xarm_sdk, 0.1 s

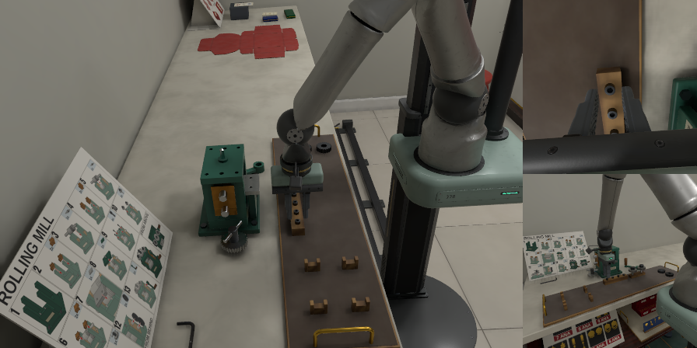R 176 -389 66, 0 0 -100, 0 -100 0, 26. Base. Camera 973 -439 718, -83 -3 -56, 1 100 -7
arm.set_servo_cartesian([176.2, -389.0, 65.9, 179.8, -0.2, 0.1])
arm.set_gripper_position(200)
base.move(0.0, 0.0, 0.0)

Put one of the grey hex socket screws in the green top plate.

arm.set_servo_cartesian([176.2, -389.0, 51.9, 179.8, -0.1, 0.1])
base.move(0.2, 0.0, 0.0)
